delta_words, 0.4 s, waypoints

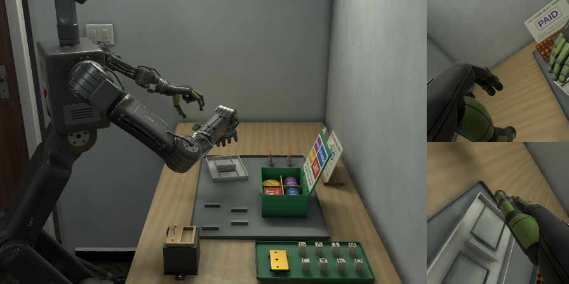R 34 722 1740, 16 99 2, -15 0 99, 26, tips 58 102 75, 26 140 101, 5 146 109, -17 142 100, -42 118 90. L -92 602 1934, 42 91 2, -91 42 -5, 58, tips 15 -10 124, 24 -83 125, 6 -83 125, -10 -40 66, -21 -39 60. Base. Camera 778, -1 35 94, 100 2 0

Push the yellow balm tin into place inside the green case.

R right 0 close 26t475477519i503475518m501394457r507394463l520419466 L right 0t500501500i500500500m500500500r500500500l500500499
